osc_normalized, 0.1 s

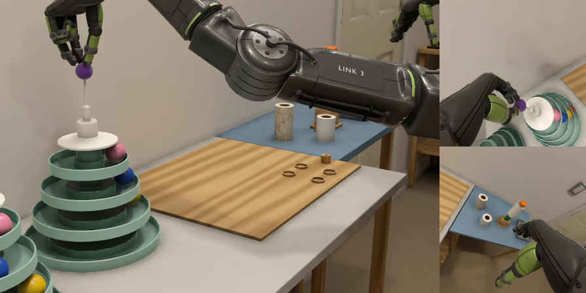R 477 -316 294, 0 0 -100, 100 0 0, 96, tips 15 -12 123, 21 106 124, 4 106 125, -13 107 122, -28 104 102. L 523 598 344, 0 -1 -100, -95 -31 1, 8, tips 15 -36 123, 23 -58 126, 6 -60 125, -10 -40 62, -21 -40 56. Base. Camera -483 1140 543, 73 -62 -30, -64 -76 1

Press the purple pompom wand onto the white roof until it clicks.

[0.000, 0.000, 0.000, 0.000, 0.000, 0.000, -1.00, 0.000, 0.000, 0.000, 0.000, 0.000, 0.000, 0.000, 0.000, 0.000, 0.000, 0.000, 0.000, 0.000, 0.000, 0.000, 0.000, 0.000, 0.000, 0.000, 0.000, 0.000, 0.25, 0.000, 0.011, 0.001, -0.002, -0.009, -0.001, 0.000, 0.000, 0.000, 0.000, 0.000, 0.000, -0.004, -0.009, 0.004, 0.000, 0.000, 0.000]
